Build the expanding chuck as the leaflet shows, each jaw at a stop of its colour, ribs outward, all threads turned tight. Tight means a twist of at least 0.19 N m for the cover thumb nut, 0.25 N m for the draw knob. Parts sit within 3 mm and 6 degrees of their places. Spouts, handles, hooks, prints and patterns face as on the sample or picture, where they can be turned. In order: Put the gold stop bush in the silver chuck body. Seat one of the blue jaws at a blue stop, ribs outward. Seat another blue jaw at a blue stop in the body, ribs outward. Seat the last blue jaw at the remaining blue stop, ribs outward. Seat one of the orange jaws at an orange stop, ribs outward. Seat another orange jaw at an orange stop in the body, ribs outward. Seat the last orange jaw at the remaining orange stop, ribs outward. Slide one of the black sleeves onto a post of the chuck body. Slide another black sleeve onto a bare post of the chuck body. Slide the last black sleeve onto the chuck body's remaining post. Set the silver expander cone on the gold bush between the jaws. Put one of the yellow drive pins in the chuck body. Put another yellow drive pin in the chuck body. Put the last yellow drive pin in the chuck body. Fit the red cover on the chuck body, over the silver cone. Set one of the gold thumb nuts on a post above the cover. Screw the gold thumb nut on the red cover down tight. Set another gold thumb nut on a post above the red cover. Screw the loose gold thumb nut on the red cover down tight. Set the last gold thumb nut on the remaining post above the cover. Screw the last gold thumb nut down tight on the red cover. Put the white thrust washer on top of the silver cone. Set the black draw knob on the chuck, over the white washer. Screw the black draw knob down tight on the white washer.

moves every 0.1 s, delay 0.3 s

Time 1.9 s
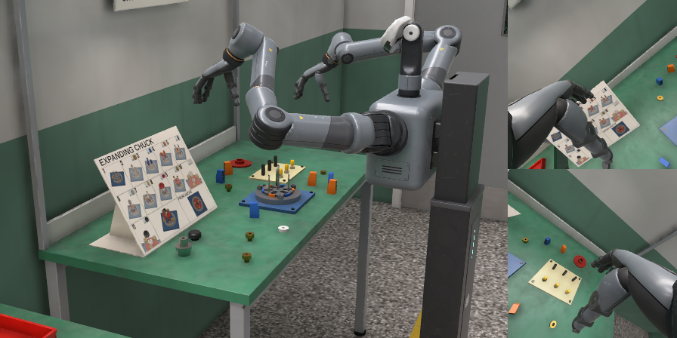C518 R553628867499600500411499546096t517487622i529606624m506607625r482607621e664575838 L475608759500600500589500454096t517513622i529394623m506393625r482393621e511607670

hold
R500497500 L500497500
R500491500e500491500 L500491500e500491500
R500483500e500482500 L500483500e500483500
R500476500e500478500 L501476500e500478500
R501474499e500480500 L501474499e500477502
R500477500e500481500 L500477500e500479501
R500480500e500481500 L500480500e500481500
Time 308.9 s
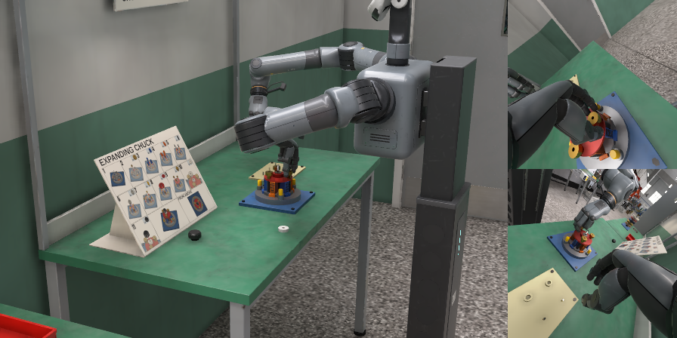C518 R507660860500600500487500401028t517525623i526569625m506570624r487540566e587590861 L530675793498600499471499404032t516478624i526429624m506429625r487460567e502618683

Lt500494500i499507500m500505500
Lt500495500i499506500m500501500
Lt500495500i499506500
Lt500493498i500503499m500504499
Lt501484494i499508497m500510496r500500497
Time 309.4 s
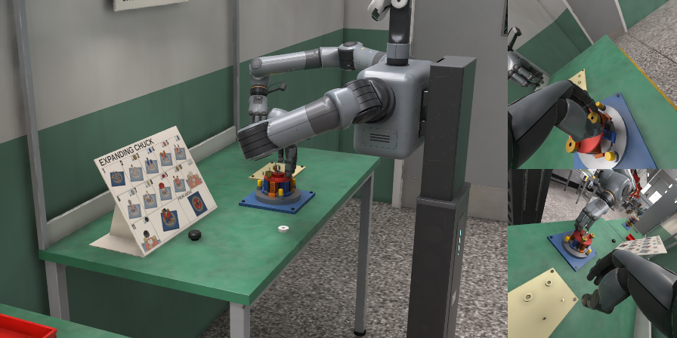C518 R507660861500600500487500401028t517525623i526569625m506570624r487540566e587590861 L530675794499600501480500402020t517470624i525434625m506434625r487460567e503619682

L500501499500503500500t502479492i499510496m500512495e498495500
L499500499500517500500t502480493r500500497
L499500500500531500500t502480493i499511497m500512496r500500497
L499500500500538500500t502478492i499513496m500513495r500500497
L499499500500540500500t502475490i499514495m500514494r500500497
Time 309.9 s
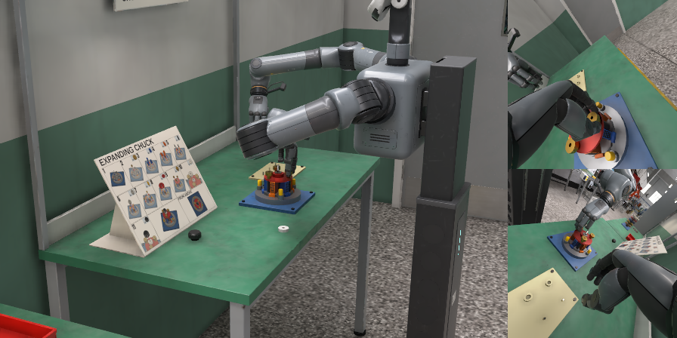C518 R507660861500600500487500401028t517525623i526569625m506570624r487540566e587590861 L530675793499600500469500405016t517468623i525436625m506435624r487460564e502616683

L500499500500541500500t502473489i499515495m500515494r500500497
L501499500501539500500
L501498500501525500500r500499497
L501499500500509500500
hold
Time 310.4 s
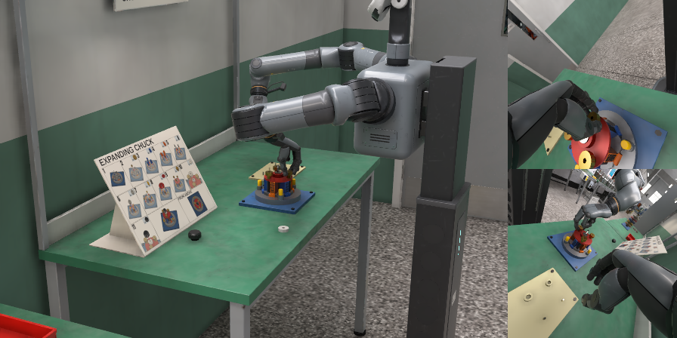C518 R507660861500600500487500401028t517525623i526569625m506570624r487540566e587590861 L530675793499600501414500449015t519468623i525436625m506436624r487460559e499610695

Lm500513494r500499499
hold
hold
Lt499485496i499507498m500507498
Lt499500500i500501500m500501500
Lt500501500i500499500m500499500
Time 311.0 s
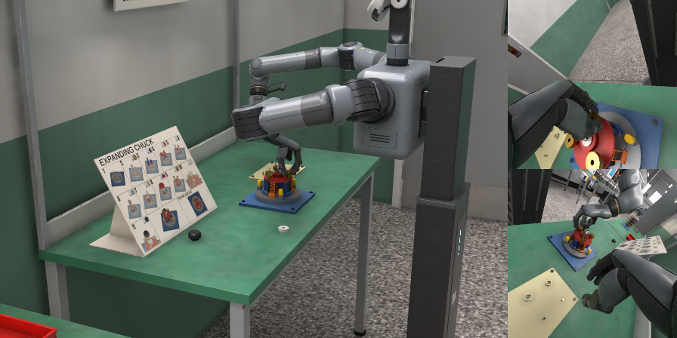C518 R507660861500600500487500401028t517525623i526569625m506570624r487540566e587590861 L530675793499600501410500456016t519468624i525436625m506436625r487458557e499611697

L501499499t500501500i500498500m500498500
Lt500501500i500498500m500498500
Lt500501500i500497500m500498500
Lt499505499i500497500m500495499r500501504
Lt498505499m500496499r500502506
Lt498503500m500499500r500502507
Li500499500r500501506
